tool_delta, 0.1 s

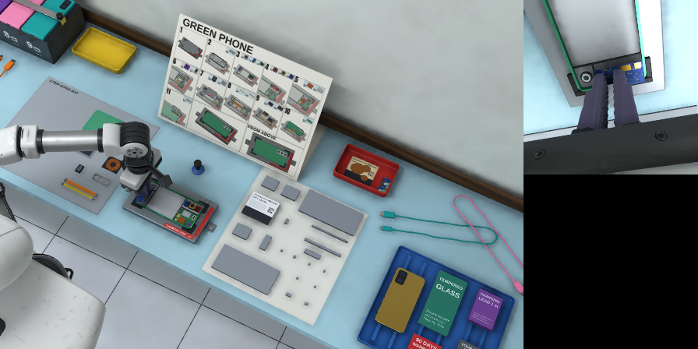R -228 1588 878, 0 100 -1, -45 0 -89, 8. Base. Camera 1627, 3 86 50, 100 -4 0

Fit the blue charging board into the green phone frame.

R501499502500500500497 B500500500
